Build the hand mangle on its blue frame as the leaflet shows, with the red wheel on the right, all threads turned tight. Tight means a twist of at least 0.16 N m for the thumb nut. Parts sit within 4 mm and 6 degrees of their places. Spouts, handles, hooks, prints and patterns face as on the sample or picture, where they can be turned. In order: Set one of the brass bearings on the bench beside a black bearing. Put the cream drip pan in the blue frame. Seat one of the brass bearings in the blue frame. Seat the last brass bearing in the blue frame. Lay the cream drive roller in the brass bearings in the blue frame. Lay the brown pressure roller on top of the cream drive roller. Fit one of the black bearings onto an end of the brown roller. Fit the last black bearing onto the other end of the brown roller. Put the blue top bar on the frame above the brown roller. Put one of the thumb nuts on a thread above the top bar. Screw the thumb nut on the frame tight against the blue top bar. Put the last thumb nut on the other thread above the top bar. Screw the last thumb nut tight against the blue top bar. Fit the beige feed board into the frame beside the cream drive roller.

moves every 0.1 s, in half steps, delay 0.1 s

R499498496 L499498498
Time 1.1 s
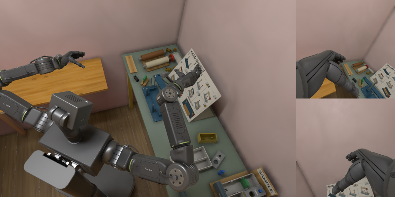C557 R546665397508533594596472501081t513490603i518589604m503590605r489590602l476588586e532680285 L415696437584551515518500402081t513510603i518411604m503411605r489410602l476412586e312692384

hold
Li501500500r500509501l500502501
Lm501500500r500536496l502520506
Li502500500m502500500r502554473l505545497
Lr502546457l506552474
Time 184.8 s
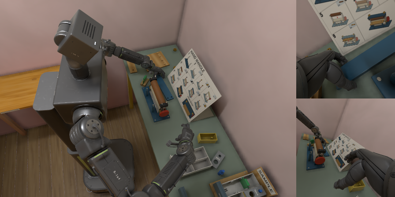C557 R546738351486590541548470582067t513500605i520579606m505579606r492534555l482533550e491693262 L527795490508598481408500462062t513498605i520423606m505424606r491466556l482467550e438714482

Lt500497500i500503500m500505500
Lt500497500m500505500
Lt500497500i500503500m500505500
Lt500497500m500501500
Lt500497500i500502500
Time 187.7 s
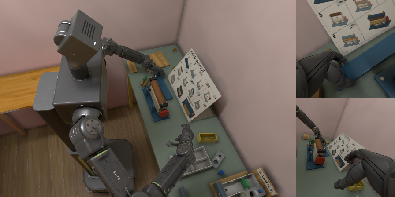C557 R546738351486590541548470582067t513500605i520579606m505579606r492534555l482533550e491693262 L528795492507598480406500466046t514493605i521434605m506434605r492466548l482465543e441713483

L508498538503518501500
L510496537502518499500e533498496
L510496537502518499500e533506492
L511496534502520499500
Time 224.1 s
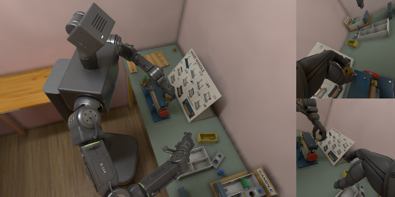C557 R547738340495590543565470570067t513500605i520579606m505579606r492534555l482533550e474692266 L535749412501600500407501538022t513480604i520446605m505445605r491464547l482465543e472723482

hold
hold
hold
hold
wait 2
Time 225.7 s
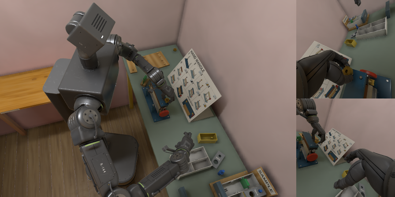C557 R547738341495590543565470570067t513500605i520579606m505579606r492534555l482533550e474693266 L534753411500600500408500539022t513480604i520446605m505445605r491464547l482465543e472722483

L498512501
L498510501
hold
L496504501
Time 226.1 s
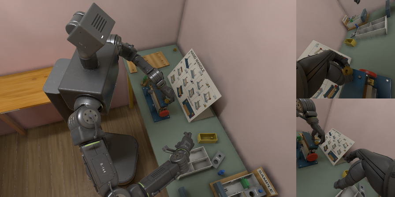C557 R547738341495590543565470570067t513500605i520579606m505579606r492534555l482533550e474693266 L534755411500600500408500539022t513479604i520446605m505445605r491464547l482465543e472722483

Li499506498m500509496
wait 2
Lt501493498i500503499m500504498
Lt500499500i500500501m500500501
Lt500501500i500499500m500499500
Lt500502500i500499500m500499500
Lt500502500i500498499m500498499
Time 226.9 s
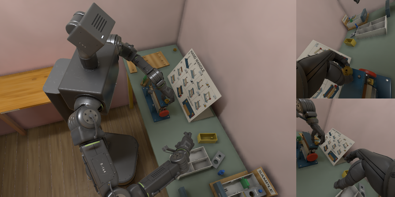C557 R547738341495590543565470570067t513500605i520579606m505579606r492534555l482533550e474693266 L534755411500600500408500539024t512480604i520444606m505443605r491464547l482465543e471722483

Lt500503500i500497500m500498500
Lt500508500i500490500m500491500r500500501l500502502
Lt500508500i500489500m500490500r500502505l500501502
Li500491500l501502505
Lm500496500r500501503l501501503
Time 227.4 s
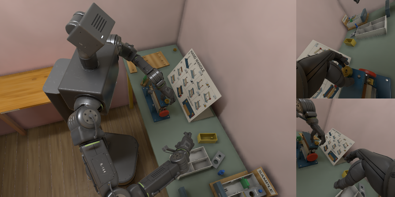C557 R547738341495590543565470570067t513500605i520579606m505579606r492534555l482533550e474693266 L534755411500600500408500539039t512487604i520436605m505435605r491465549l481466544e471722483

Lr500500502
Lr501500502l500500501
Ll500500501
Lr500500502l500500501
L506498498r500500502l500500501
L517496494l500500501
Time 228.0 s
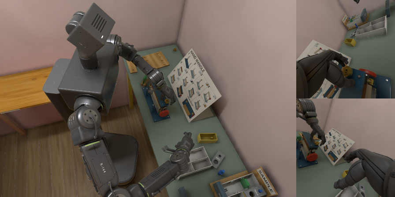C557 R547738341495590543565470570067t513500605i520579606m505579606r492534555l482533550e474693266 L534755411500600500408500539046t512490604i520432605m505432605r492466554l482467548e471722483

L527496498l500500501
L531498508
L533498513l501500501
L538498511
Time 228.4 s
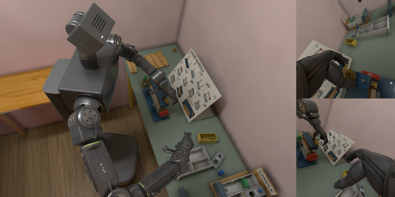C557 R547738340495590543565470570067t513500605i520579606m505579606r492534555l482533550e474693266 L538755411500600500408500539050t514494604i520432605m505432605r492466555l482467549e474723482

L538498498t499493500
L534498483t499490500
L522498468t501488500
L506498459t504488500
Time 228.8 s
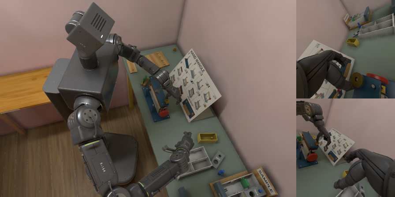C557 R547738341495590542565471570067t513500605i520579606m505579606r492534555l482533550e474693266 L544755411500600500408500539051t507495604i520432605m505432605r492466556l483467550e477723480

L487498460t507490501
L468500467t509495501
L459500483t509500501
L456500502t507505501
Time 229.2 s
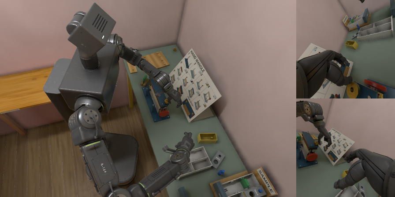C557 R547738340495590543565470570067t513500605i520579606m505579606r492534555l482533550e474693266 L543755405500600500408500539036t511480604i520432605m505432605r492466556l483467550e479725476

L464500518t505508501
L476502533t502510501
L492502540t498511500
L509500540t495511500
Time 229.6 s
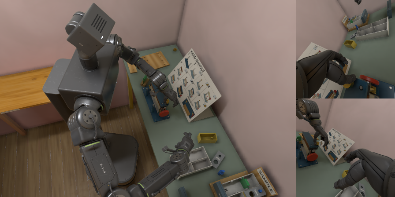C557 R547738340495590543565470570067t513500605i520579606m505579606r492534555l482533550e474693266 L538755407500600500408500539040t521484605i520432605m505432605r492466556l483467550e475725478

L523500532t493509500
L535500519
L537500503t491498500
L535500485t491492500
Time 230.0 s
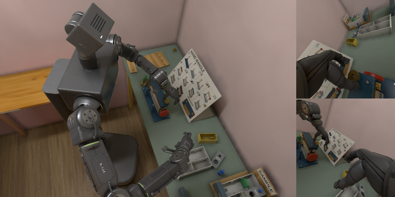C557 R547738341495590543565470570067t513500605i520579606m505579606r492534555l482533550e474693266 L541755412499600500408500538057t517501604i520432605m505432605r492466556l483467550e475723481

L523498470t493488500
L508498460t499487500
L489498461t505487500
L472498466t509490501
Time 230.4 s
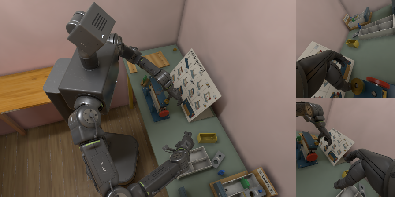C557 R547738341495590542565471570067t513500605i520579606m505579606r492534555l482533550e474693266 L545755409500600500408500539051t502495603i520432605m505432605r492466556l483467550e478724477

L459498481t512495501
L454500498t512502502
L460500518t510508502
L472502532t506512502
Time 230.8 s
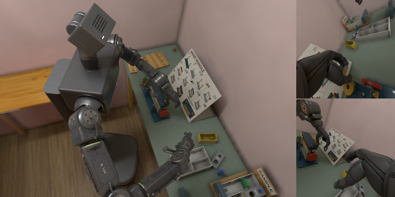C557 R547738340495590543565470570067t513500605i520579606m505579606r492534555l482533550e474693266 L540755405500600500408500539033t514477603i520432605m505432605r492466556l483467550e477726476

L492502540t502513501
L509502541t497513501
L525502533t495511500
L535500519
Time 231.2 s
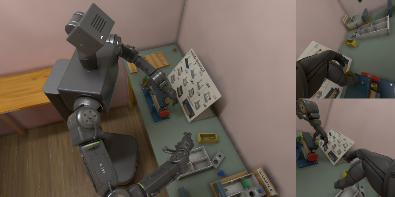C557 R547738340495590543565470570067t513500605i520579606m505579606r492534555l482533550e474693266 L538755410500600500408500539049t523493605i520432605m505432605r492466556l483467550e474724480

L537500503t492500500
L535498485t492494500
L525498471t491488500
L510498460t495485500
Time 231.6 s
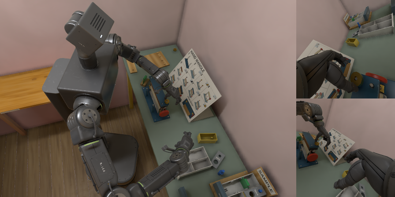C557 R546738341495590543564470570067t513500605i520579606m505579606r492534555l482533550e474693266 L542755412499600500408499539059t513504604i520432605m505432605r492466556l483467550e477723480

L491498459t502485500
L471498464t508487500
L460498479t512492501e489504498
L454498498t512499501
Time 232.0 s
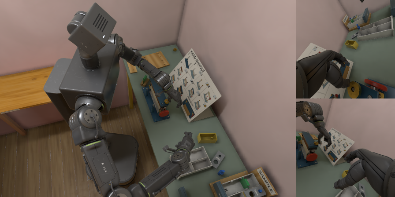C557 R547738341495590543565471570067t513500605i520579606m505579606r492534555l482533550e474693266 L543755406500600500408500539037t504481602i520432605m505432605r492466556l483467550e479725476

L460500518t511506502
L472502532t507511502
L490502540t503514502
L509502541t498515502
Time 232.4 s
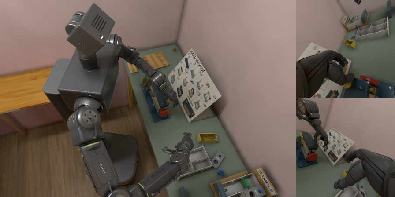C557 R547738340495590543565470570067t513500605i520579606m505579606r492534555l482533550e474692266 L538755407500600500408500539035t521480603i520432605m505432605r492466556l483467550e475724478

L524502534t495514501
L536502521t490509501
L538500505t489502500
L535500485t489495500
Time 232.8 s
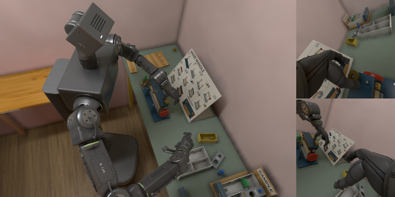C557 R547738341495590543565470570067t513500605i520579606m505579606r492534555l482533550e474693266 L541755412499600500408500538058t520502604i520432605m505432605r492466556l483467550e475722482

L523500472t491488500
L508500460t497486500
L491498459t503486500
L472498466t509488501
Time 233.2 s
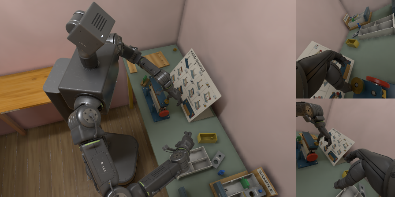C557 R547738341495590542565471570067t513500605i520579606m505579606r492534555l482533550e474693266 L545756409500600500408500539051t501495603i520432605m505432605r492466556l483467550e479724478

L460498479t513492501
L454498496t513499502
L459500516t513507502
L472502532t509511502
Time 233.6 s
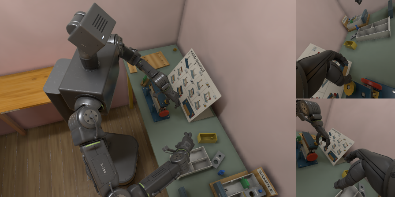C557 R547738340495590543565470570067t513500605i520579606m505579606r492534555l482533550e474692266 L541755405500600500408500539033t510477602i520432605m505432605r492466556l483467550e477725476

L490502540t504515502
L509502541t498515501
L524502534t496513501
L535500519t491508500
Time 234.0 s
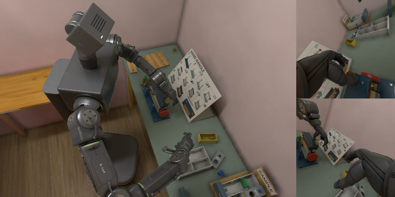C557 R547738340495590543565470570067t513500605i520579606m505579606r492534555l482533550e474692266 L538755410500600500408500539048t524492604i520432605m505432605r492466556l483467550e474723481

L537500503t490501500
L536498486t489494501
L526498473t491489501
L515498462t491482501
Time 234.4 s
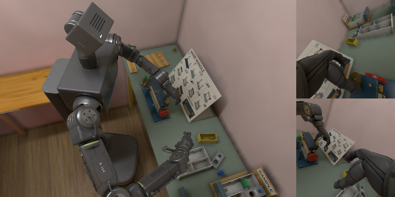C557 R546738341495590543564470570067t513500605i520579606m505579606r492534555l482533550e474693266 L542756411499600500408499539064t519508603i520432605m505432605r492466556l483467550e477723480

L501500463t491475501
L490498468t495470500
L481498479t500466499
L477498491t506465498
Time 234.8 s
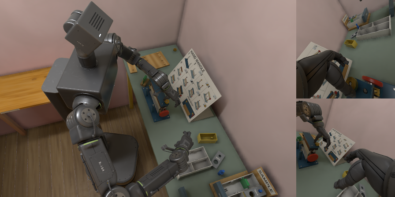C557 R546738341495590542564470571067t513500605i520579606m505579606r492534555l482533550e474693266 L540756407499600500408499539063t503508602i520432605m505432605r492466556l483467550e478725476

L479498506t511465497
L487498518t513468496
L491498521t514472496
L487496518t513475495
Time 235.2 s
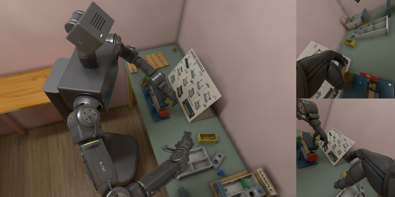C557 R547738341495590542565471570067t513500605i520579606m505579606r492534555l482533550e474693266 L537756409500600500408500539047t505492603i520432605m505432605r492466556l483467550e475724479

L485496510t512477496
L483496506
Lt509484497
Lt507488498
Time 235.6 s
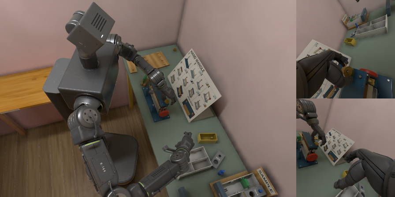C557 R547738341495590543565471570067t513500605i520579606m505579606r492534555l482533550e474693266 L535756412500600500408500539038t512482603i520432605m505432605r492466556l483467550e472722483

Lt506491499
Lt505494500
L499498496t504496500
Lt504498500
Lt503500500
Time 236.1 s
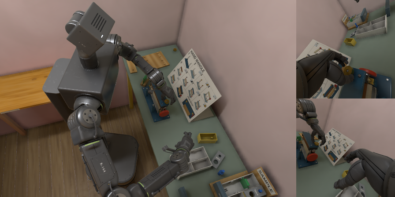C557 R547738341495590543565470570067t513500605i520579606m505579606r492534555l482533550e474693266 L534756412500600500408500539036t516480604i520432605m505432605r492466556l483467550e471722483

Lt501501500
Lt498503500
Lt497501500i500501500
Lt495502501i500505500m500505500
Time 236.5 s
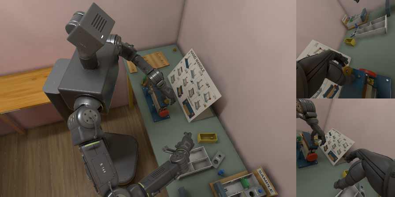C557 R547738340495590543565470570067t513500605i520579606m505579606r492534555l482533550e474693266 L534756411500600500408500539037t518482604i520432605m505432605r492466556l483467550e471722483

Lt496502501
Li500505500
Li500505500m500505500
Li500506500m500505500
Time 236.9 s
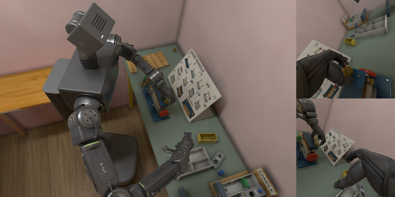C557 R547738341495590543565470570067t513500605i520579606m505579606r492534555l482533550e474692266 L534756411500600500408500539035t513484605i520437605m505436605r492466556l483467550e471722483

Li500506500
Li500506500m500505500
Li500506500m500504500
Li500506500m500504500
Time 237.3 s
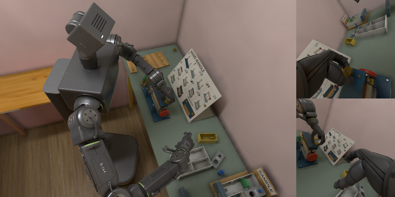C557 R547738341495590543565470570067t513500605i520579606m505579606r492534555l482533550e474692266 L534756411500600500408500539029t513484605i520444606m505442605r492466556l483467550e471722483

Li500501500m500505500
Lt500494499i499504499m500502499
Lt501484497i498508497m500505498r500500498l500500499
Lt502474492i498514495m500510495l500500498
Lt503470489i498517494m499514494r500500497
L498498501500504500500l500500498
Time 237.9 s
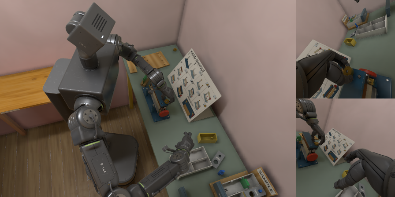C557 R547738341495590543565470570067t513500605i520579606m505579606r492534555l482533550e474692266 L534756411500600500408500539022t513480604i520446606m505445605r492466554l482467549e471722483

L498498501500510500500t503471489i497519493m499515493r500500498l500500498
L498498501502516499500m500514494r500500498
L498498501500520500500r500500498l501500498
L496498500500522500500r500500498
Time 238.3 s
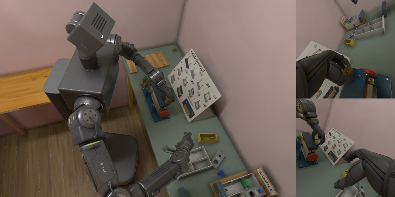C557 R547738341495590543565470570067t513500605i520579606m505579606r492534555l482533550e474692266 L535756411500600500410500544020t514479604i523447605m504446605r492466551l482467546e472721484

L496498500500522500500
L496498500500522500500r500500498l500500498
L497498499500522500500
L497498499499524498500
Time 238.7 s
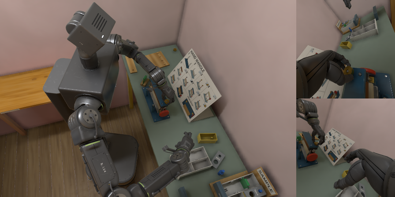C557 R547738341495590543565470570067t513500605i520579606m505579606r492534555l482533550e474692266 L535756412500600501416500554020t515479604i523447605m504446605r492466549l483467545e473719486

L496498500499524498500
L497498499500522500500i494518493r499499499l500499499
L497498499500522500500
L496498500500522500500
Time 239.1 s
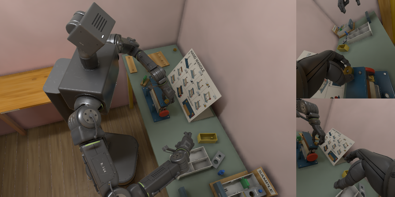C557 R547738341495590543565470570067t513500605i520579606m505579606r492534555l482533550e474692266 L535756412500600500423500564020t516479604i522447606m504447605r492466548l482466543e474716488

L496498500500524500500t498471489r500499499l500499500
L496498500500524500500
L496498500500522500500
L496498500500522500500
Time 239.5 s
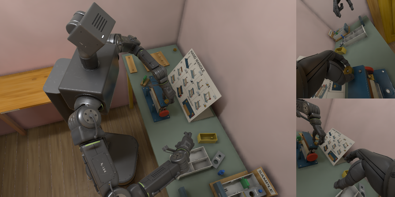C557 R547738341495590543565470570067t513500605i520579606m505579606r492534555l482533550e474692266 L535756412500600500432500573020t517479604i521446606m503447605r492465547l482465543e476713490

L497498499500522500500t496472489i496520492r500499499
L497498499500520500500
L496498500500516500500
L496498500500512500500t494472489
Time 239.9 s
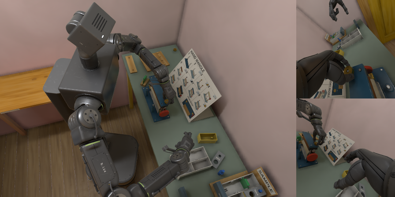C557 R547738341495590543565470570067t513500605i520579606m505579606r492534555l482533550e474692266 L535756412500600500439500579020t517479604i521446606m503447605r492464547l482465543e478711491

L496498500500510500500
L496498500500510500500
L496498500498510501500
L496498500500512500500t493472489
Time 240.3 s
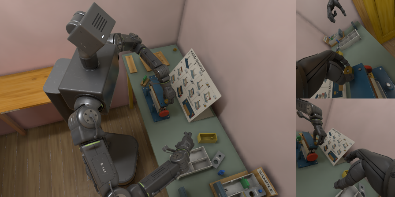C557 R547738341495590543565470570067t513500605i520579606m505579606r492534555l482533550e474692266 L535756412501600500444500583020t517479604i521445606m503447605r492464547l482465543e479710492

L496498500500516500500
L496498500500520500500
L496498500500522500500t492472489
L496498500500520500500
